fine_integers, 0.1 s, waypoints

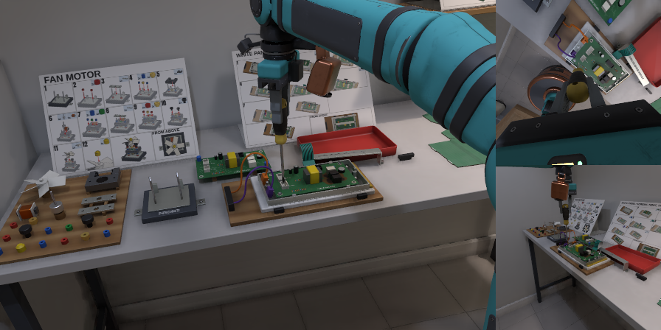R 572 265 239, 1 1 -100, 92 -38 0, 31. Camera -210 266 566, 86 9 -50, 5 -100 -8
57153,26542,23862,-26076,-17456,-222,3092

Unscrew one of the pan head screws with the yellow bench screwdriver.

56590,26802,23427,-26050,-17484,-179,29
